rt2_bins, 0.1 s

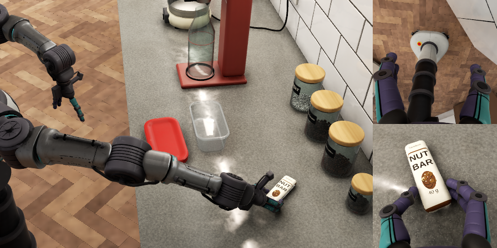R 360 -631 931, 73 -30 -62, -38 -92 0, 35, tips 0 -26 97, 8 19 97, -8 22 98. L 273 -37 962, 0 0 -100, 0 -100 0, 83, tips 0 50 96, 8 -49 97, -8 -49 97. Camera -383 -910 1813, 62 44 -65, 59 -81 1

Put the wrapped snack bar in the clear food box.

0 128 128 128 128 128 128 200 128 130 127 128 126 128 128 126 128 128 128 128 128 128 128 0 128 128 128 128 128 128 128 128 128
